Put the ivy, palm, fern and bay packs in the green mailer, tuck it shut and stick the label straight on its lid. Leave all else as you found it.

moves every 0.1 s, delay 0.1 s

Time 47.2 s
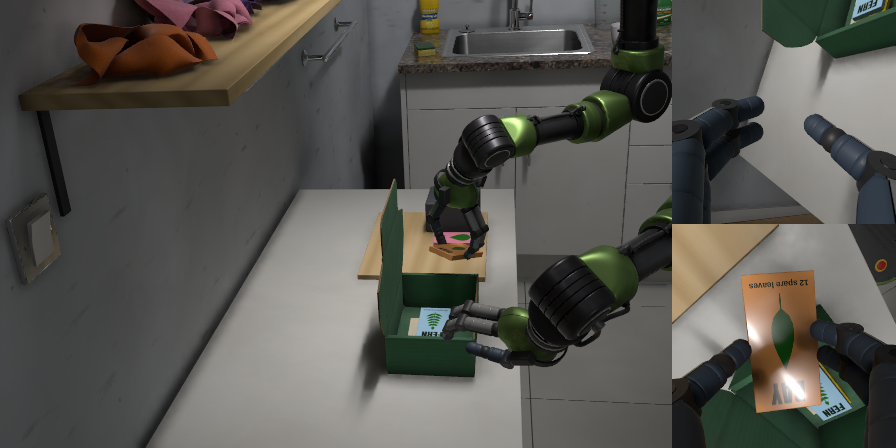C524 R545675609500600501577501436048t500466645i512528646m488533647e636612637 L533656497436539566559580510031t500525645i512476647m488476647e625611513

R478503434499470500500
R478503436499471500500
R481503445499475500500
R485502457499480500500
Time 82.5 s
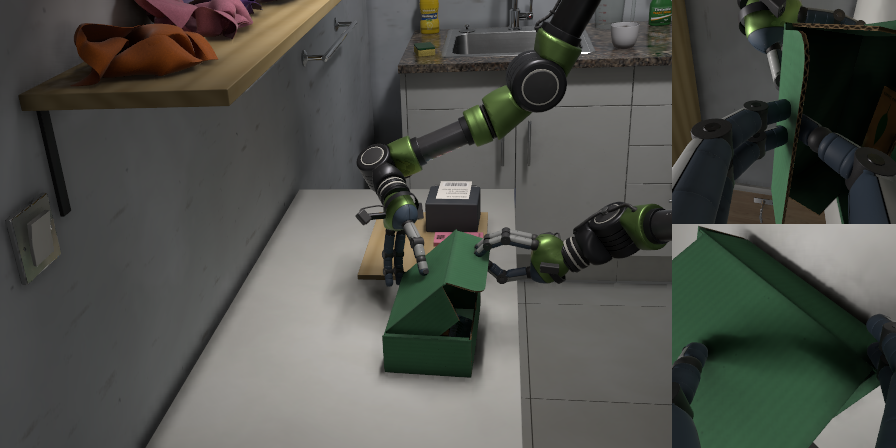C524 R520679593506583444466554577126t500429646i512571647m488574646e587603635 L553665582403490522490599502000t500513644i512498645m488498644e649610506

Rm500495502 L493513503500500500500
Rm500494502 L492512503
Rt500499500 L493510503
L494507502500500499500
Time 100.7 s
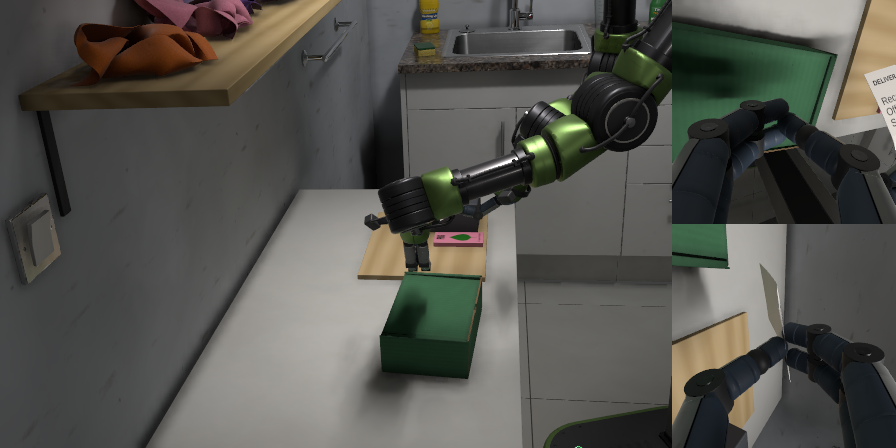C524 R544657616410539519460409497000t500494644i512507646m488507646e638612675 L525667581509591541514458590000t500504644i512495646m488495646e599595553

R512512464501515506500
R507506481
hold
hold
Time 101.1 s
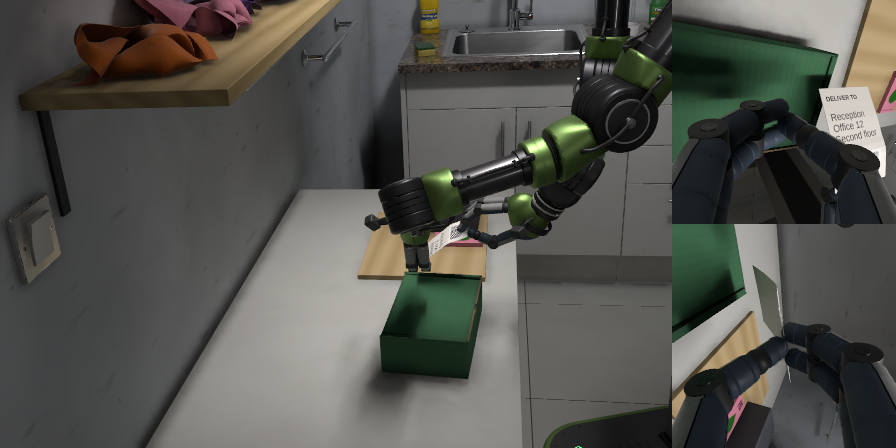C524 R549662601412531537468405503000t500494644i512507646m488507646e629612658 L525667581509591541514458590000t500504644i512495646m488495646e599595553

hold
hold
hold
hold
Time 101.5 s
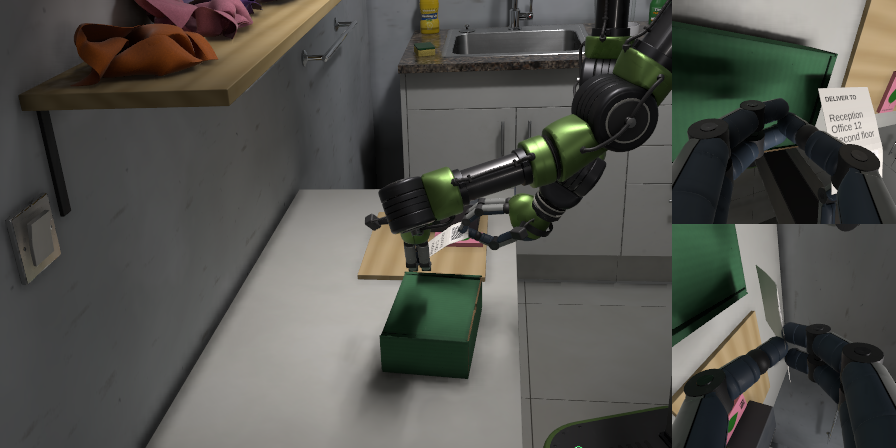C524 R550662601413531537468405504000t500494644i512507646m488507646e629612658 L525667581509591541514458590000t500504644i512495646m488495646e599595553

B503507497
B508520493
B513535487
B518545484
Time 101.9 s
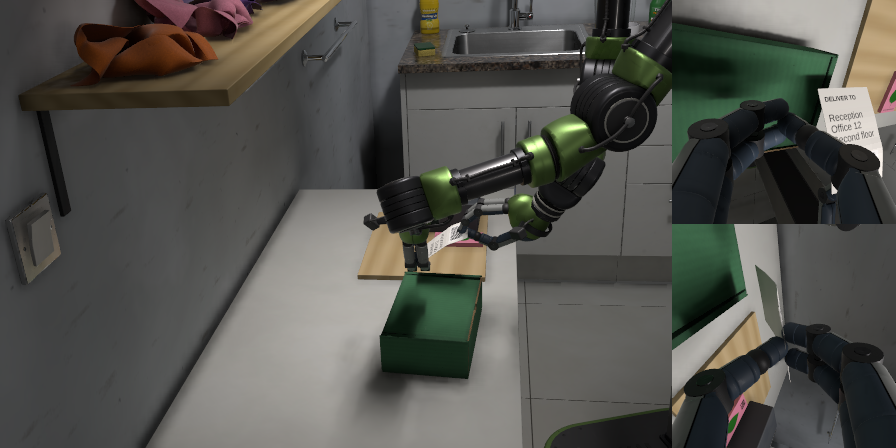C524 R549662600413531538468405504000t500494644i512507646m488507646e628612654 L524666580509591540515459590000t500504644i512495646m488495646e597595550

B521552481
B521553481
B519548482
B515538486
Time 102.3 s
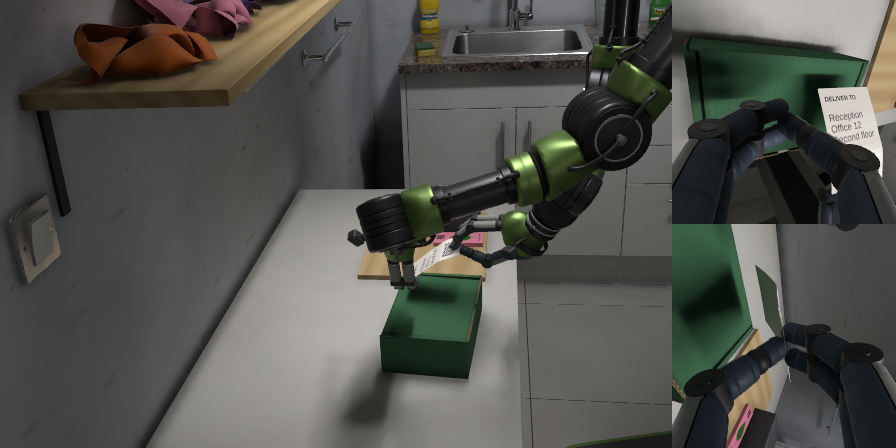C524 R543662581415531543468405505000t500494644i512507646m488507646e625612634 L517667563512591541520458588000t500504644i512495646m488495646e589595532

B510525491
hold
hold
hold
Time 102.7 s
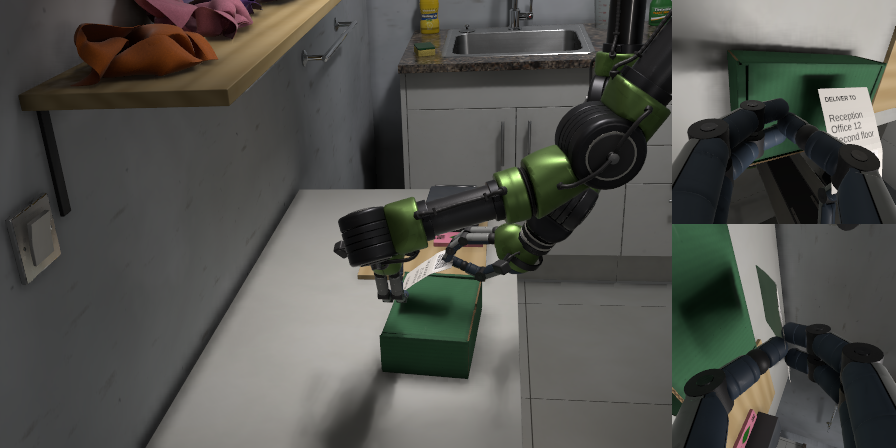C524 R539662573416531545468405506000t500494644i512507646m488507646e624612623 L513667555513591540522458588000t500504644i512495646m488495646e584595522

hold
hold
hold
Ri500492496
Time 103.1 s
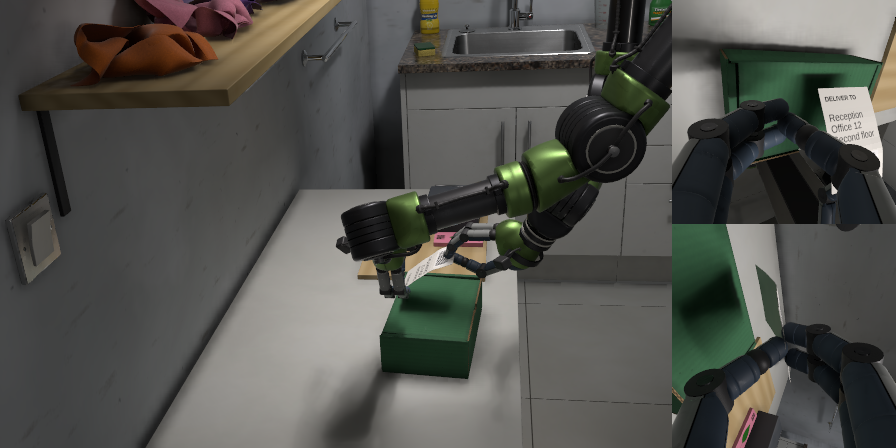C524 R540662575416531545468405507000t500494644i512507646m488507646e623612623 L514667558513591540522458588000t500504644i512495646m488495646e584595522

hold
hold
hold
hold
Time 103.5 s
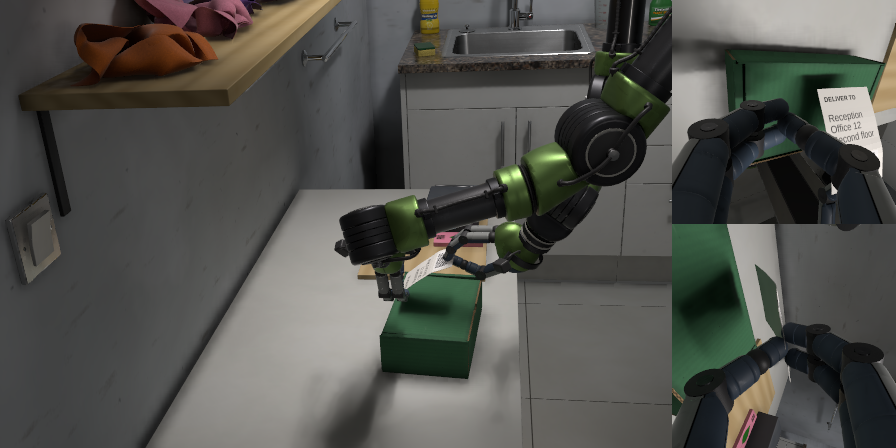C524 R539662573416531545468405506000t500494644i512507646m488507646e623612623 L513667556513591540522458588000t500504644i512495646m488495646e584595522

hold
R499508501499500500500 L502502504
R498517501 L504504508
R497523503498500500500 L507507515
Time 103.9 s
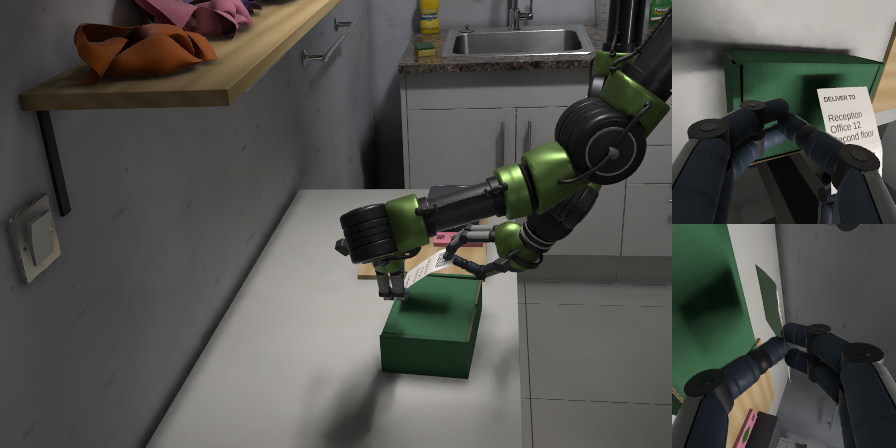C524 R539663574416531545468405507000t500494644i512507646m488507646e623612623 L513667557513591540522458588000t500504644i512495646m488495646e584595522

R498523503498500500500 L509509519
R500521502498500499500 L511512524
R503518500498499497500 L512514526
R504515499497499493500 L513515527
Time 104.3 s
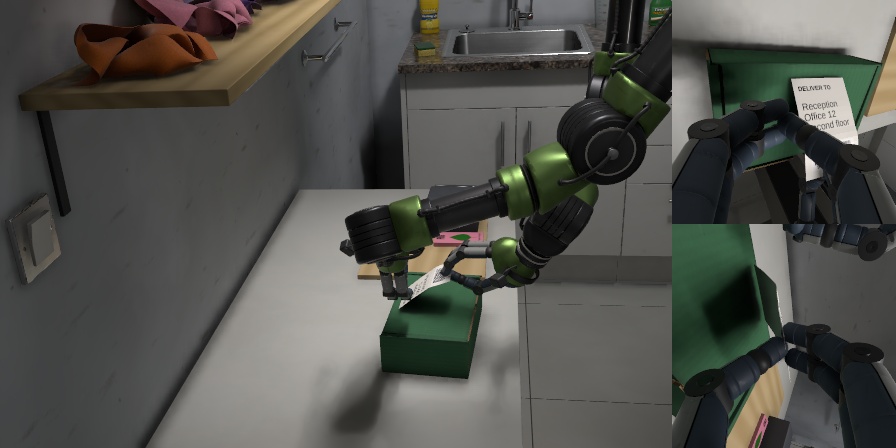C524 R538671575417532544468406509000t500494644i512507646m488507646e622612622 L515670563513591540522458588000t500504644i512495646m488495646e585596525

R505514499496500490500 L512515527
R505511499496500488500 L511513525
R504509499496500487500 L509510523
R503506500496500487500 L507508518
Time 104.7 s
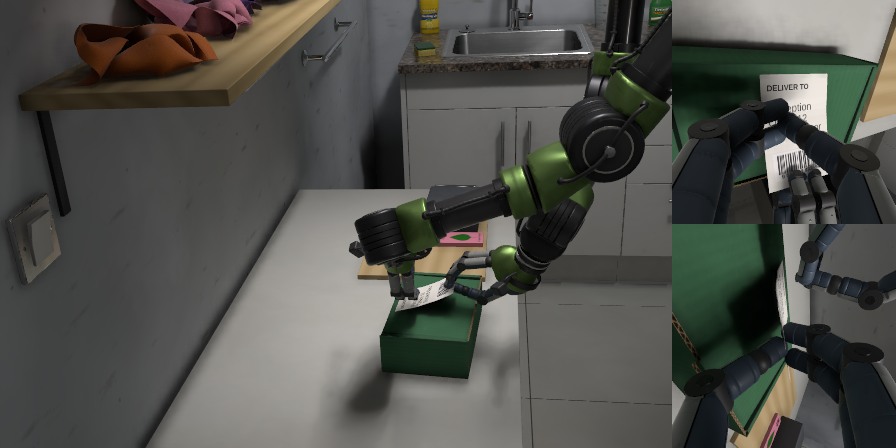C524 R540677574420543543458410512000t500494644i512507646m488507646e622612622 L519676573513591540522458588000t500504644i512495646m488495646e586597528

R502504500496500488500 L506507514
R502502500497500492500 L504510510
L503513507
L502515504
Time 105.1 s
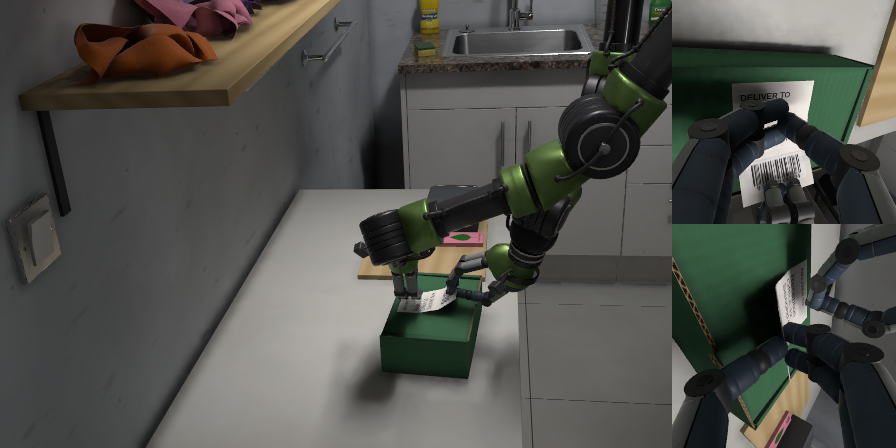C524 R541679574427555541446417515000t500494644i512507646m488507646e621611621 L520679578513591540522458588000t500504644i512495646m488495646e586596531

L502514502
L501509500
R501499500500500499500t500505498i500493497m500494498 L502505500
R499499501498500493500t500502499i500498499m500498499
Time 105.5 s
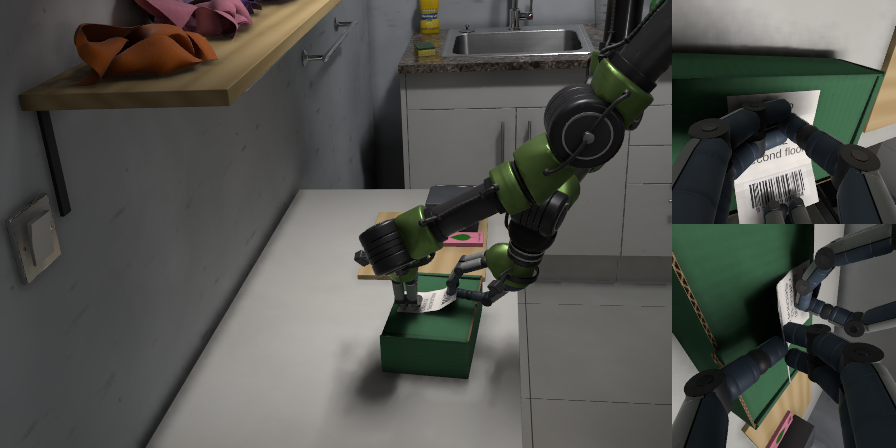C524 R541679574428556541445418515000t500494644i512507646m488507646e620611621 L520683579513591540522458588000t500504645i512497645m488497645e581592532

R497498502496500487500t500499500i500501500m500501500
R495498502494500482500t500498500i500502500m500502500
R495499503494500480500t500500499i500500499m500501500
R495501502493500478500t500499500i500501500m500502500 Lt500498499m500499501
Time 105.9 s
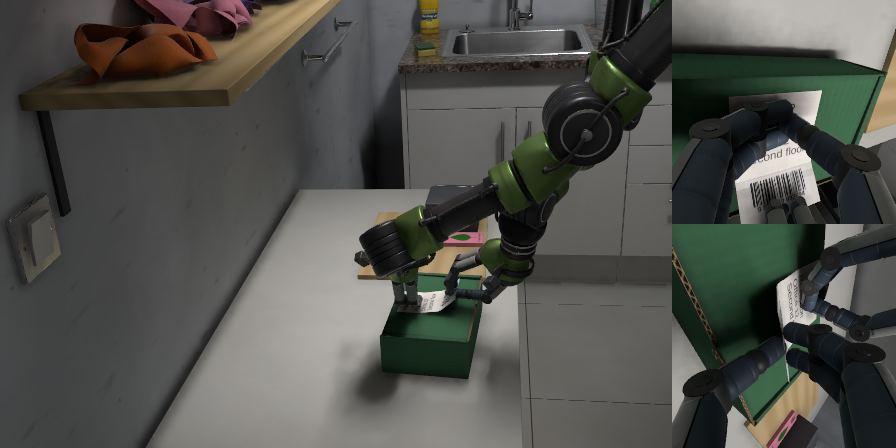C524 R540679574436566539435426518000t500493645i512508646m488508646e618611621 L520684579513591540522458588000t500505645i512498645m488498645e580592532

R495502502493500478500t500496500i500504500m500504500
R494502502493500479500t500484501i500513501m500513500 Lt500498499m500498501
R495502502494500481500t500479501i500513501
R496504502494500483500t500480501m500509501 Lt500498499
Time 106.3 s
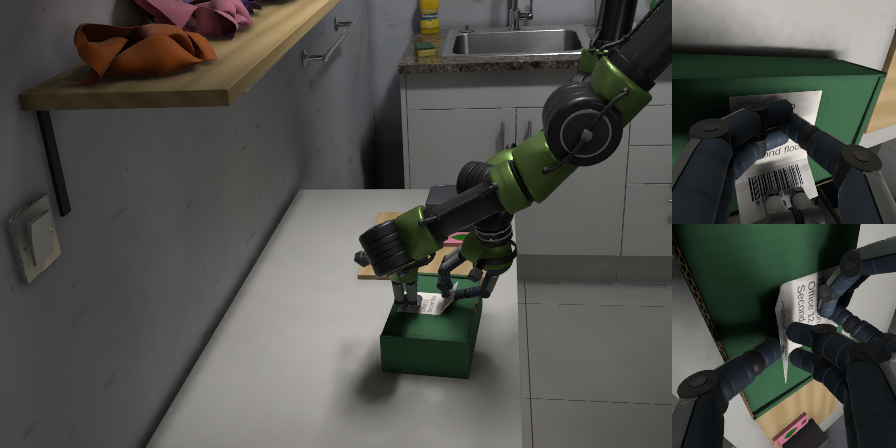C524 R539680574456583533418448522008t500488644i512513646m488513646e611609617 L520684579512591540523458588000t500505645i512498645m488498645e580592532

R500504501495500485500t500487500i500505500m500505500 Li500497501
R504502500497500489500t500492500
R507500499498500493500m500501500 Lt500498499
R509499499t500495500
